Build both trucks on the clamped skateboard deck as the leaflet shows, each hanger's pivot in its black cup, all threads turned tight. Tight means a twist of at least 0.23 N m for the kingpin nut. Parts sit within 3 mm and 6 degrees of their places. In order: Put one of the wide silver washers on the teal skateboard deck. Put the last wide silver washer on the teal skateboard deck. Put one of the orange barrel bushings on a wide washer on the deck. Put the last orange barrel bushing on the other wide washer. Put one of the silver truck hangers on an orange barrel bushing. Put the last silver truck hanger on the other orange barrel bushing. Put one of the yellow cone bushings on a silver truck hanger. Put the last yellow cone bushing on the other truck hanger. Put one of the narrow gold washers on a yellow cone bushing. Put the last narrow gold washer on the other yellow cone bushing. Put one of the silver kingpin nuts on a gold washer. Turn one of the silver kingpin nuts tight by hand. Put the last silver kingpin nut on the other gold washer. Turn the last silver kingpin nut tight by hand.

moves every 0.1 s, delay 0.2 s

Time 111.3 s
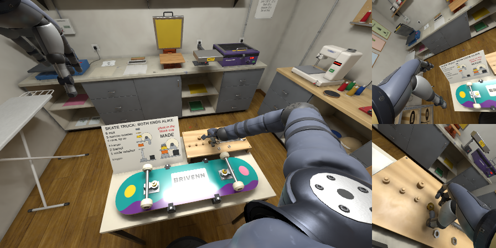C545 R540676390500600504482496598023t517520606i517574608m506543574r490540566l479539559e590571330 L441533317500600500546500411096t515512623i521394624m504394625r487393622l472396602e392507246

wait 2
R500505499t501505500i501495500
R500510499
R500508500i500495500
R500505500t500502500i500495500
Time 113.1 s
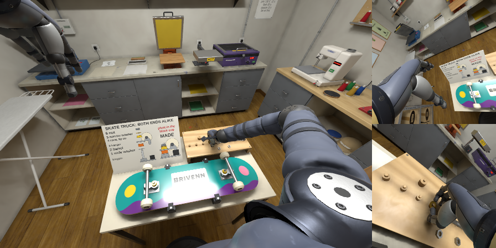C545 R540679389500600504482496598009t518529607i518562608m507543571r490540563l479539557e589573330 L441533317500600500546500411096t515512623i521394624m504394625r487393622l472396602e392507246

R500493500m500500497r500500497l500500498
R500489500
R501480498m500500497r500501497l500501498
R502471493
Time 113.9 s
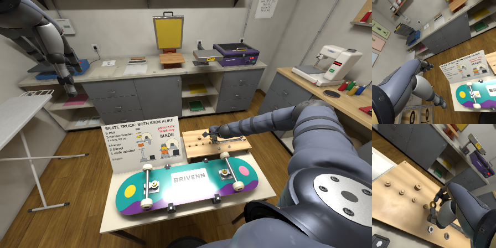C545 R542664383500600504482496598008t518530607i518562608m507544564r490541557l479540552e601564323 L441533317500600500546500411096t515512623i521394624m504394625r487393622l472396602e392507246

R513497438
R513497438r500502499
R512497441
R511497447
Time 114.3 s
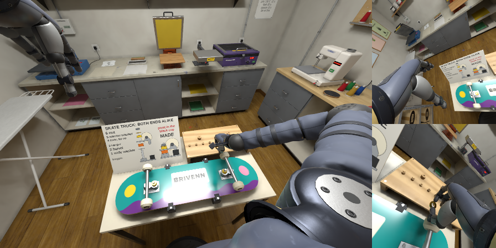C545 R547660358500600505482495598009t518530607i518562608m507544563r490542557l478541551e613562311 L441532317500600500546500411096t515512623i521394624m504394625r487393622l472396602e392507246

R508498461
R505499475
R503500486
R502501493
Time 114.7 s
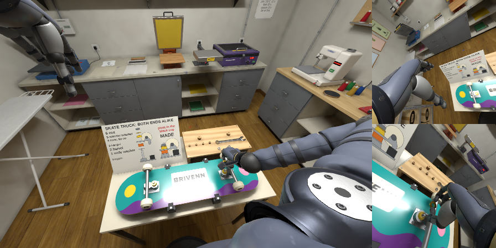C545 R551658338499600505482495598009t518530607i518562608m507545563r490543556l478541551e618560303 L441532317500600500546500411096t515512623i521394624m504394625r487393622l472396602e392507246

hold
hold
hold
hold
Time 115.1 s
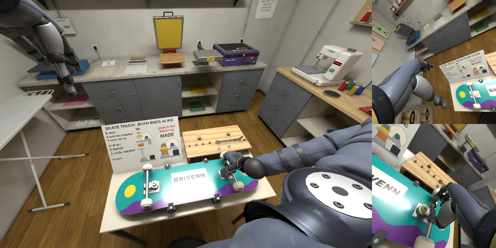C545 R552658334500600504482496598009t518530607i518562608m507545563r490543556l478541551e619560302 L441532317500600500546500411096t515512623i521394624m504394625r487393622l472396602e392507246

hold
hold
R500508500
R500516499
R500516499
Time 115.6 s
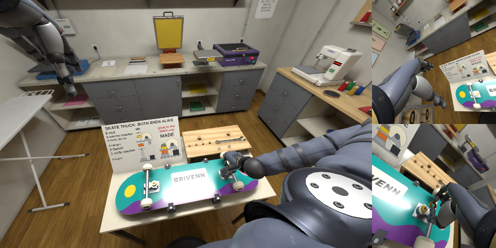C545 R552659335500600504482496598009t518530607i518562608m507545563r490543556l478541551e618560303 L441532317500600500546500411096t515512623i521394624m504394625r487393622l472396602e392507246

R500511500
R500508500
R500506499
R500505499
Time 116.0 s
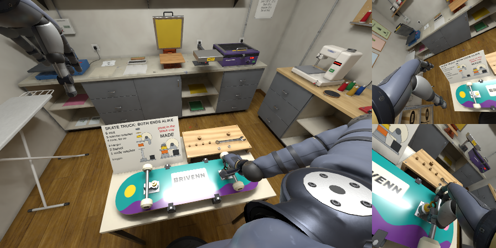C545 R552665334500600504482496598009t518530607i518562608m507545563r490543556l478541551e616563307 L441532317500600500546500411096t515512623i521394624m504394625r487393622l472396602e392507246

R500505500
hold
hold
hold
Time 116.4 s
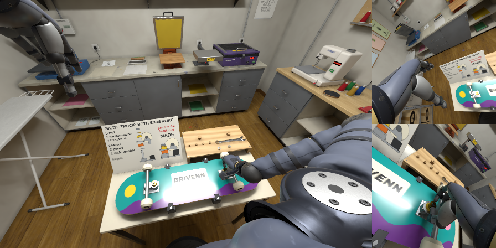C545 R552667335500600504482496598009t518530607i518562608m507545563r490543556l478541551e615564308 L441532317500600500546500411096t515512623i521394624m504394625r487393622l472396602e392507246

hold
R500502500
R500505500t499505497m500501500
R500506500
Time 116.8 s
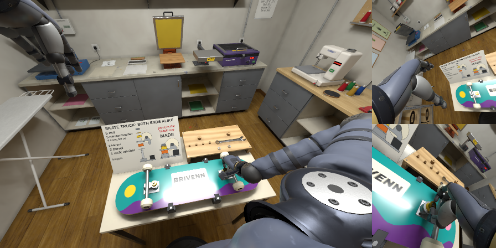C545 R552667334500600504482496598009t518530607i518562608m507545563r490543556l478541551e615564308 L441532317500600500546500411096t515512623i521394624m504394625r487393622l472396602e392507246

R500505500
R500503500
hold
hold
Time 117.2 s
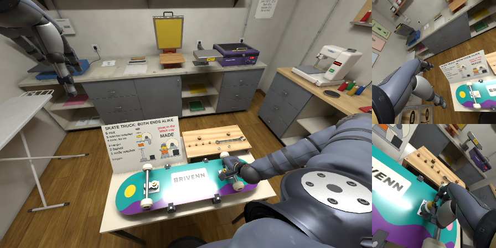C545 R552670334500600504482496598009t518530607i518562608m507545563r490543556l478541551e614565309 L441532317500600500546500411096t515512623i521394624m504394625r487393622l472396602e392507246

Rt500502498i501496498
Rt500500499i500499500
Rt500498500i500502500
Rt500497500i500503500
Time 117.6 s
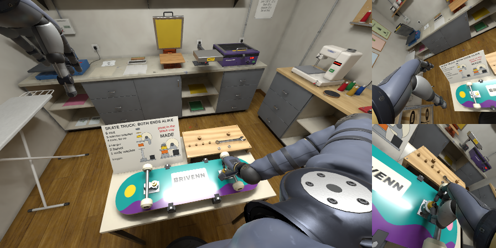C545 R552670334500600504482496598009t518530607i518562609m507545563r490543556l478541551e614565309 L441532317500600500546500411096t515512623i521394624m504394625r487393622l472396602e392507246

Rt499495501i499505500
Rt499495500i499507500m500499505r500498503l500499502
Ri499505499m500498507r500497504l501498505
Rt500499499m500498507r500499504l500499504
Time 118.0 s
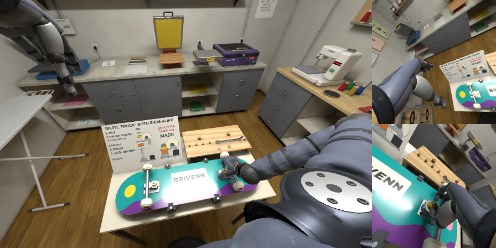C545 R552670334500600504482496598018t517524607i517569608m507545566r490542558l478541552e613565309 L441532317500600500546500411096t515512623i521394624m504394625r487393622l472396602e392507246

Rm500500506r500499503
Rm500500504l500500502
R500494500m500500503r500500502
R500483500r500500502
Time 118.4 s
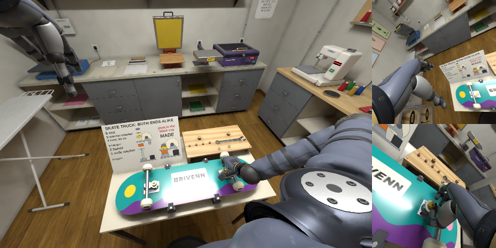C545 R552670334500600504482496598019t517523606i517570608m507544573r490540561l478540556e613565309 L441532317500600500546500411096t515512623i521394624m504394625r487393622l472396602e392507246

R501478512500497500500r500500502l501500502
R501479531499491500500r500500502
R502483548499486500500r500500502
R503487558499483500500r500500502l500500501
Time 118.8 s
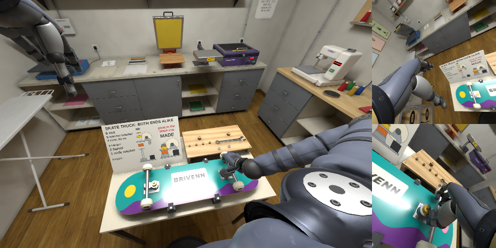C545 R552662341500600503476497597018t517523606i517570608m507543574r490540564l479540558e618561304 L441532317500600500546500411096t515512623i521394624m504394625r487393622l472396602e392507246

R503495562498482500500r500500502
R502505562498482500500
R501518553500483500500
R500534537500484500500
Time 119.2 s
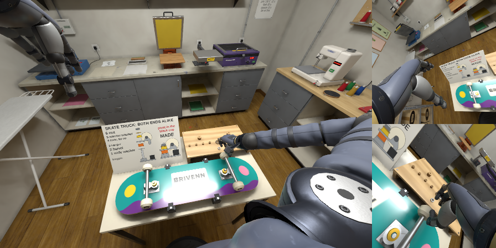C545 R554660367499600500452500588019t517523606i517570608m507543574r490540566l478540559e615560308 L441532317500600500546500411096t515512623i521394624m504394625r487393622l472396602e392507246

R501538521500487499500
R501530509500492499500
R501520501500496500500
R501511499
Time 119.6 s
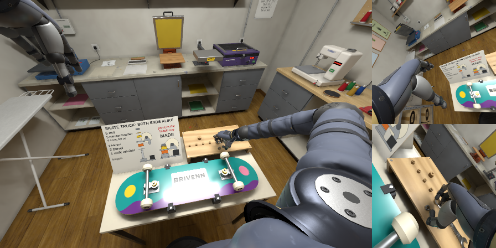C545 R554674378500600500436500577019t517523606i517570608m507543574r490540566l478540559e603565321 L441532317500600500546500411096t515512623i521394624m504394625r487393622l472396602e392507246

hold
hold
R500500500
hold
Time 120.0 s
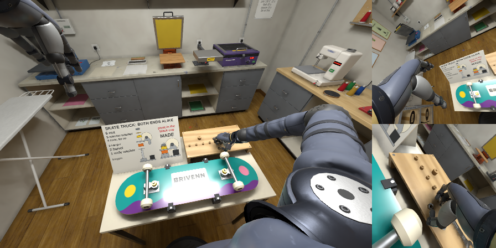C545 R554677378499600500435500576019t517523606i517570608m507543574r490540566l478540559e602567322 L441532317500600500546500411096t515512623i521394624m504394625r487393622l472396602e392507246

hold
hold
hold
R500508500t501505500i501495500
R500515500
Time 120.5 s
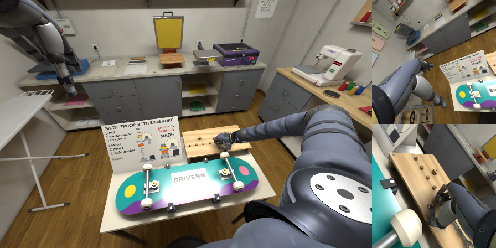C545 R554677378499600500435500576019t517523606i517570608m507543574r490540566l478540559e602567322 L441532317500600500546500411096t515512623i521394624m504394625r487393622l472396602e392507246

R500514500t500504500i500495500
R500508500t500502500i500495500
R499503500500501500500i501495500
Rt500502500i501495500
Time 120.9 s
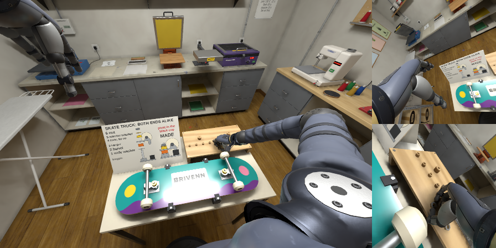C545 R554682378499600500435500576010t518528606i518564607m507543574r490540566l478540559e600572322 L441532317500600500546500411096t515512623i521394624m504394625r487393622l472396602e392507246

Rt500503500i500496500
Rt500504500i500496500
Rt500500499i500499500
Rt500502499i500498499m500500498r500500498l500500499
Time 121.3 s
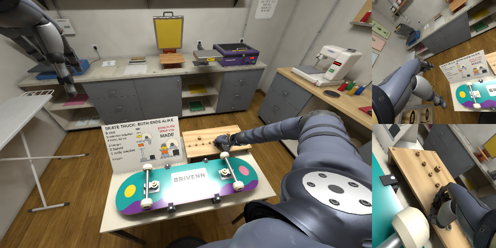C545 R554682378499600500436500577006t517530607i518560607m507543574r490540566l478540559e601572322 L441532317500600500546500411096t515512623i521394624m504394625r487393622l472396602e392507246

Rt501503498i501497498m500500497r500500497l501500497
R501500500i501496499m500500497
R501496500t500503499m500500497r500500497
R500490499m500500497r500500497l500500498
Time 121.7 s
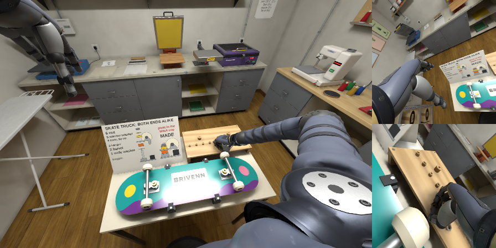C545 R554682378500600500436500577005t518532606i518560607m507543572r490540564l479540557e601572322 L441532317500600500546500411096t515512623i521394624m504394625r487393622l472396602e392507246

R498479499i500495498m500500497l500500498
R495471497m500500497r500500497l500500498
R482466489m500500497l500501498
R468467479e512489490
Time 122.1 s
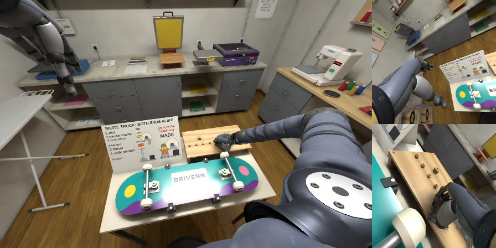C545 R553676378500600500436500577005t518532607i518560608m507543568r490540561l479540555e603566321 L441532317500600500546500411096t515512623i521394624m504394625r487393622l472396602e392507246

R457478471m500501498r500501498l500501498e505499495
R450489468
R447496467
R446497467r499502499
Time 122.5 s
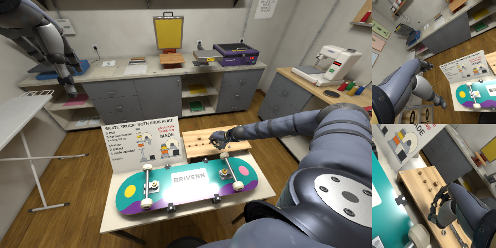C545 R538665368500600500436500577005t518532607i518560608m507544565r490541558l478541552e605565319 L441533317500600500546500411096t515512623i521394624m504394625r487393622l472396602e392507246

R446497466500499500500
R447496466e472515519
R448496466e466515521
R447496466
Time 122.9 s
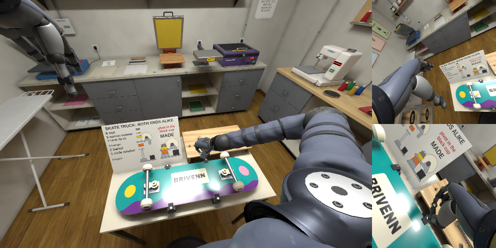C545 R515663353500600500435500576005t518532607i518560608m507544565r490543557l478541552e596572325 L441533317500600500546500411096t515512623i521394624m504394625r487393622l472396602e392507246

R447496465
R447496466e453521516
R447497466e447520514
R448497466e445520510
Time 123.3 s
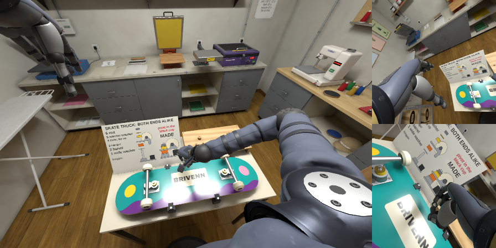C545 R492661338500600500435500576005t518532607i518560608m507544565r490543557l478541552e578581333 L441532317500600500546500411096t515512623i521394624m504394625r487393622l472396602e392507246

R451497468e446519505
R455496471e450517501
R466497478e462512498
R479498485e475508497
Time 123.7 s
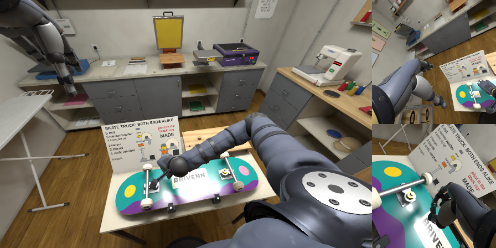C545 R470660324500600500435500576005t518532607i518560608m507544565r490543557l478541552e555589335 L441532317500600500546500411096t515512623i521394624m504394625r487393622l472396602e392507246

R489499492e486504498
R495500497
hold
hold
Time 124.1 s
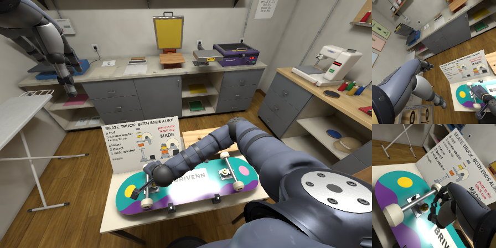C545 R461659318500600500435500576005t518532607i518560608m507544565r490543557l478541552e548591335 L441532317500600500546500411096t515512623i521394624m504394625r487393622l472396602e392507246

hold
hold
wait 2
R500507499
R500514499500499500500
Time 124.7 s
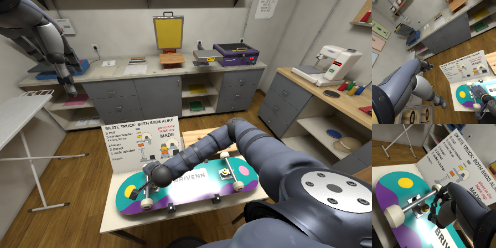C545 R461659318500600500435500576005t518532607i518560608m507544565r490543557l478541552e548591335 L441532317500600500546500411096t515512623i521394624m504394625r487393622l472396602e392507246

R500514500
R500510500500499500500
R500507500
R500506500t499502499i501495497
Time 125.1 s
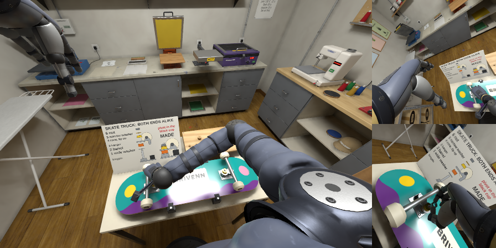C545 R461664318500600500434500576005t518532607i518560608m507544565r490543557l478541552e548594333 L441532317500600500546500411096t515512623i521394624m504394625r487393622l472396602e392507246

R500506499
R500505499
R500503500
hold
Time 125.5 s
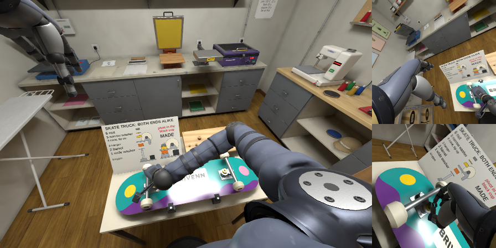C545 R461667318500600500434500575005t517532607i518560608m507544565r490543557l478541552e548595333 L441532317500600500546500411096t515512623i521394624m504394625r487393622l472396602e392507246

hold
hold
R500501500
R500503500
R500503500500501500500
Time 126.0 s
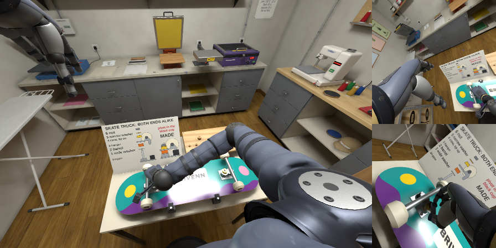C545 R461668318500600500434500575005t517532607i518560608m507544565r490543557l478541552e548595332 L441532317500600500546500411096t515512623i521394624m504394625r487393622l472396602e392507246

R500502500500505500500
R501501499500517500500e489510494
R501501499500528500500
R500501499500534500500
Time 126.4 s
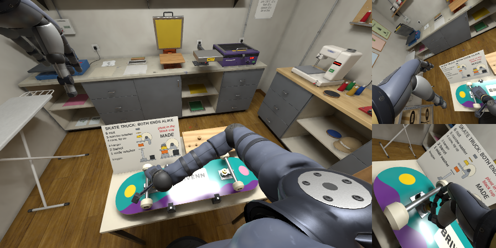C545 R460668318499600500443500582006t517532607i518560608m507544565r490543557l478541552e545597331 L441532317500600500546500411096t515512623i521394624m504394625r487393622l472396602e392507246

R501501499500533499500e478519485
R501501499500520499500
R500501499500507500500
hold
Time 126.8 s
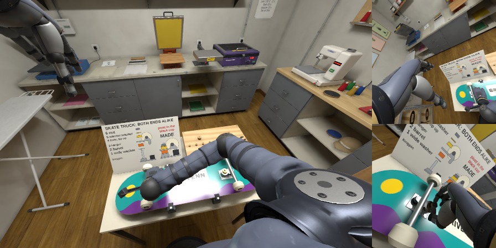C545 R461668318500600500482500598006t517532607i518560608m507544565r490543557l478541552e538604326 L441532317500600500546500411096t515512623i521394624m504394625r487393622l472396602e392507246

hold
R501501499500500499500t500501499i501496498
Ri500499500
Rt500499500i500501500
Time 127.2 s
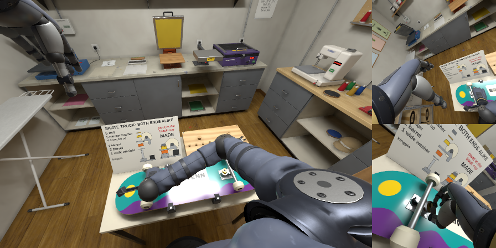C545 R461668318500600500483500599006t517532607i518560608m507544565r490543557l478541552e538605326 L441532317500600500546500411096t515512623i521394624m504394625r487393622l472396602e392507246

Rt500497500i500502500
R500500500t500496501i500503500
Rt499495500i499504500
Rt500496500i499506500m500499504r500500503l500499503
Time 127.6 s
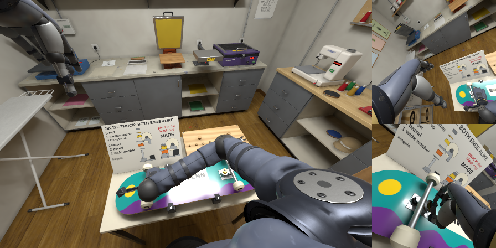C545 R461668318500600500483500599009t517529607i518563608m507544565r490543557l478541552e538605326 L441532317500600500546500411096t515512623i521394624m504394625r487393622l472396602e392507246

Ri499504500m500500506r500500504
Rm500500506r500498505
Rm500500505r500500503l501498503
R499500500m500500504r500500502l501498503
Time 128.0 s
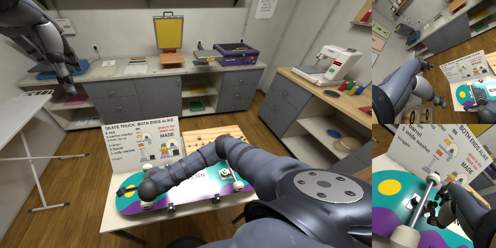C545 R461668318500600500483500599016t517525607i517568608m507544570r490542561l478540555e538605326 L441532317500600500546500411096t515512623i521394624m504394625r487393622l472396602e392507246

R494501498r500500502
R489501495500499500500l501500502
R493500491r500500502
R502500491r500500501l500501501
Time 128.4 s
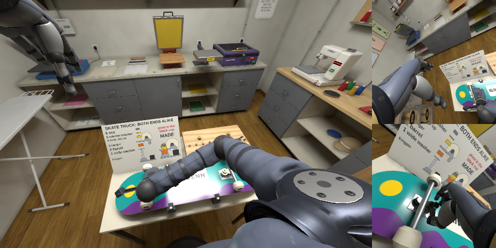C545 R458668317500600500483500598016t517525607i517568608m507544574r490541564l479538558e535605325 L441532317500600500546500411096t515512623i521394624m504394625r487393622l472396602e392507246

R515500496r500499501l500501501
R523500503
R517501514r500499501e517493508
R503501520e506491507
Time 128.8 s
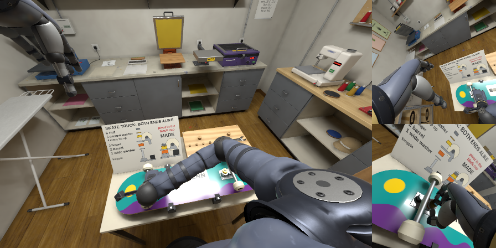C545 R463668315500600500482500598017t517525607i517570608m507544574r490541565l479539559e540606325 L441532317500600500546500411096t515512623i521394624m504394625r487393622l472396602e393507246

R486499514e491495502
R477500500e480501496
R482500485
R496500480t503502499
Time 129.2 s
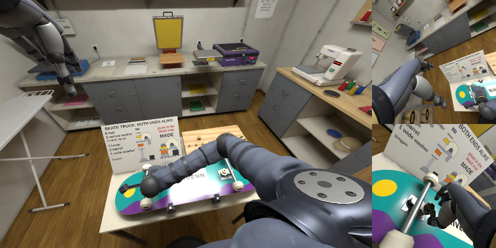C545 R459669320500600500482500598017t514524607i517568608m507544574r490540566l479539559e536604326 L441532317500600500546500411096t515512623i521394624m504394625r487393622l472396602e391507246

R514500487
R524499501
R518501514e517493508
R504501520
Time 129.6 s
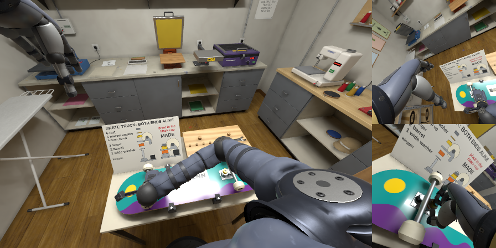C545 R463668316500600500482500598017t517526606i517570608m507544574r490540566l479539559e540606325 L441533317500600500546500411096t515512623i521394624m504394625r487393622l472396602e393507246

R486499514
R476500500
R481500485
R495499480
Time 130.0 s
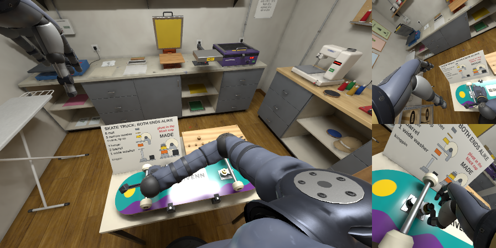C545 R459669320500600500482501598017t514524607i517568608m507544574r490540566l479539559e536604326 L441532317500600500546500411096t515512623i521394624m504394625r487393622l472396602e391507246

R514500486e508502500
R524500500e519496506
R518501515e517493508
R504500520
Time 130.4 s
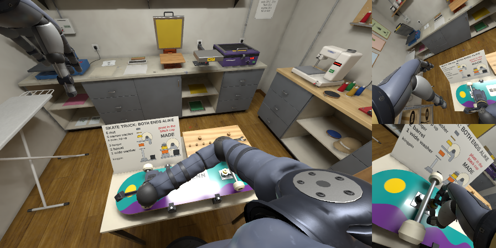C545 R463669315500600500482500598017t517526606i517571608m507544574r490540566l479539559e540605325 L441533317500600500546500411096t515512623i521394624m504394625r487393622l472396602e393507246

R486499513
R476500500
R482500486
R496500480
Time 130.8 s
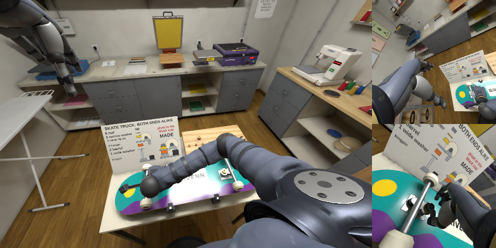C545 R459669320500600500482500598017t515524607i517568608m507544574r490540566l479539559e536604326 L441532317500600500546500411096t515512623i521394624m504394625r487393622l472396602e391507246

R514501486e507502500
R524500500e518496506
R518500515e517493507
R503500520e508493506
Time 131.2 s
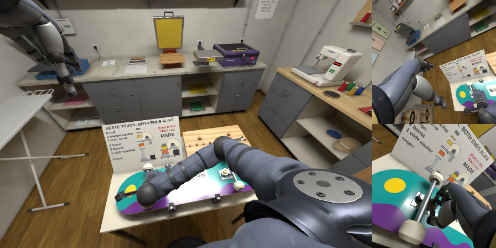C545 R463669315500600500482500598017t517526606i517570608m507544574r490540566l479539559e540605325 L441532317500600500546500411096t515512623i521394624m504394625r487393622l472396602e393507246

R486500514e491497501
R476500500e481502496
R482499485e483505493
R496500480e492506494
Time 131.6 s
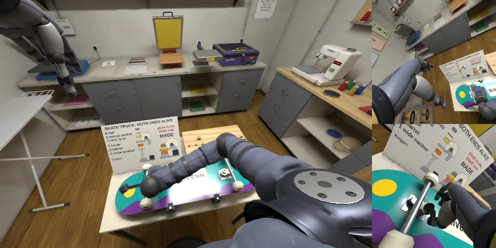C545 R459669320500600500482500598017t514524607i517568608m507544574r490540566l479539559e536604326 L441532317500600500546500411096t515512623i521394624m504394625r487393622l472396602e391507246

R514501486
R523500500
R518500515
R504500521
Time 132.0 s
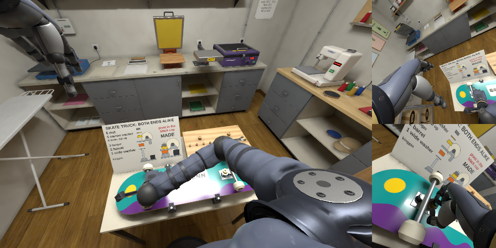C545 R463669315500600500482500598017t517526606i517570608m507544574r490540566l479539559e540605325 L441533317500600500546500411096t515512623i521394624m504394625r487393622l472396602e393507246

R486499514
R476500499e479500497
R482500485e481503495
R495500480e492506494
